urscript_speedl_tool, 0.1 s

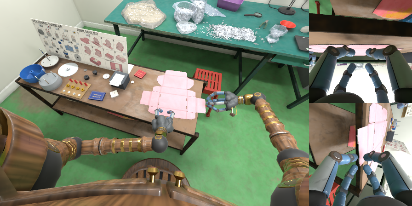R 400 835 515, -84 50 22, -16 -61 77, 29, tips 0 -25 179, 25 0 178, 0 24 178, -25 0 178. L 64 798 390, 15 58 80, -77 58 -27, 48, tips 0 34 179, 33 0 179, 0 -34 179, -34 0 179. Base. Camera 856, 0 85 52, 100 0 0

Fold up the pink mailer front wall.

speedl(in_tool([0.010, 0.017, 0.101, 0.00, 0.00, 0.00]), a=5) # right
rq_move(217) # right
set_thumb([0.000, 0.000, 0.000]) # right
set_index([0.000, 0.000, 0.000]) # right
set_middle([0.000, 0.000, 0.000]) # right
set_ring([0.000, 0.000, 0.000]) # right
speedl(in_tool([0.007, 0.001, 0.017, 0.00, 0.00, 0.00]), a=5) # left
rq_move(192) # left
set_thumb([0.000, 0.000, 0.000]) # left
set_index([0.000, 0.000, 0.000]) # left
set_middle([0.000, 0.000, 0.000]) # left
set_ring([0.000, 0.000, 0.000]) # left
set_base([0.000, 0.000, 0.00])
